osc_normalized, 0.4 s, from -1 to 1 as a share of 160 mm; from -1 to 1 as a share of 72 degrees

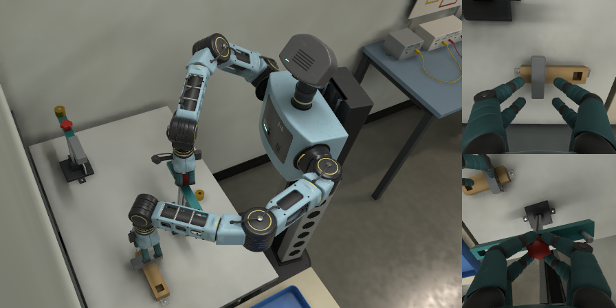R 446 64 1042, -4 0 -100, -8 -100 1, 5, tips 20 -10 127, 19 11 128, -19 14 129, -19 -15 130. L 593 204 911, 0 0 -100, -19 98 0, 43, tips 19 30 131, 19 -30 131, -19 -30 131, -19 30 131. Base. Camera 698 829 2125, -30 -58 -76, -94 33 12

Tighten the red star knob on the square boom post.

[-0.001, -0.004, 0.009, -0.002, -0.002, 0.010, 0.44, 0.006, -0.209, 0.077, 0.000, 0.276, 0.133, 0.000, 0.273, 0.132, 0.000, -0.277, 0.137, 0.000, 0.000, 0.000, 0.000, 0.000, 0.000, 0.23, 0.000, 0.000, 0.000, 0.000, 0.000, 0.000, 0.000, 0.000, 0.000, 0.000, 0.000, 0.000, 0.000, 0.000, 0.000]
